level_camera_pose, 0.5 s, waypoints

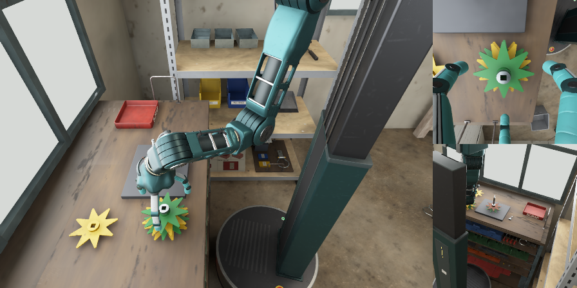R -152 587 404, 0 100 0, 87 0 -50, 135, tips 0 -74 153, 66 38 153, -66 38 153. Base. Camera 1518, 0 67 74, 100 0 0
R462647351500600500587500450135t500500500i500500500m500500500 B500500500

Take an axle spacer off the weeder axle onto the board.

R457629366501600500587499450103t500511500i481489500m517490500
